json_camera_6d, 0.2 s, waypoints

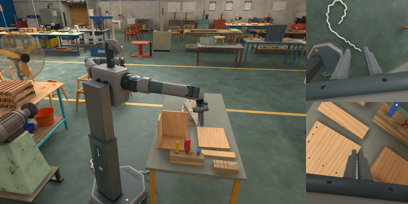R 431 200 1864, 10 99 11, -96 13 -24, 6. L -341 -220 2444, 1 90 44, 63 -35 70, 36. Base. Camera 1220, -1 -90 -44
{"right": {"position": [0.431, 0.200, 1.864], "rotation": [0.249, 0.085, -0.965, -0.963, 0.130, -0.237], "gripper": 0.006}, "left": {"position": [-0.341, -0.220, 2.444], "rotation": [-0.777, -0.265, 0.571, 0.629, -0.348, 0.695], "gripper": 0.036}, "base": [0.000, 0.000, 0.000]}

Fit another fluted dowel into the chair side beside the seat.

{"right": {"position": [0.353, 0.111, 1.976], "rotation": [-0.020, 0.104, -0.994, -1.000, 0.007, 0.021], "gripper": 0.000}, "left": {"position": [-0.341, -0.220, 2.443], "rotation": [-0.778, -0.256, 0.574, 0.629, -0.339, 0.700], "gripper": 0.036}, "base": [0.000, 0.000, 0.001]}
